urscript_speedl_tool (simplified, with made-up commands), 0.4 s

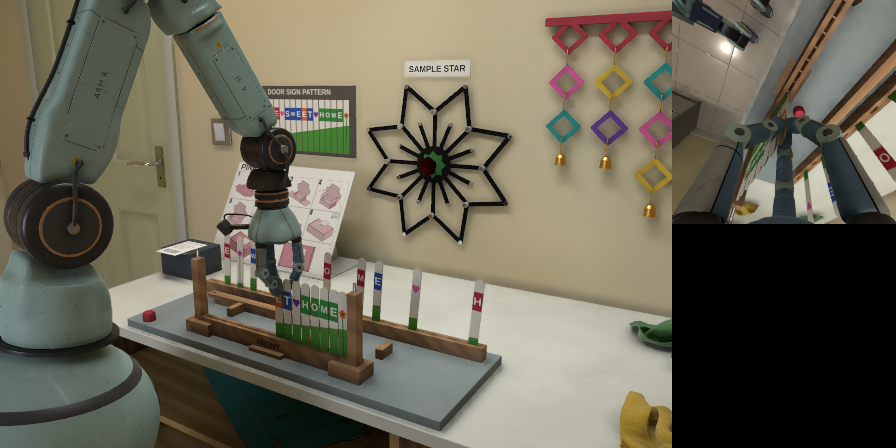R -109 374 1046, 4 100 -2, 57 -1 82, 0, tips 0 -7 146, 6 4 145, -7 5 145. Base. Camera 522, 0 24 97, 100 2 0

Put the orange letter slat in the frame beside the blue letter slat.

speedl(in_tool([0.001, 0.002, -0.001, 0.00, 0.00, 0.00]), a=5)
rq_move(242)
set_thumb([0.000, -0.069, 0.035])
set_index([0.057, 0.053, 0.043])
set_middle([-0.057, 0.046, 0.038])
set_base([0.000, 0.000, 0.000])
